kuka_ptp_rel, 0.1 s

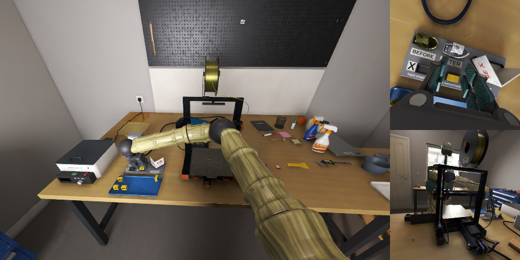R joints 92 14 75 85 69 78 98, 858 81 46, 37 -15 -92, -37 -93 0, 39. Torso joints 624. Base. Camera 135 -29 696, 81 -28 -52, -32 -95 0

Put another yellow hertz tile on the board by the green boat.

PTP_REL {A1 0.52, A2 0.13, A3 0.24, A4 0.34, A5 0.42, A6 0.40, A7 -0.06}
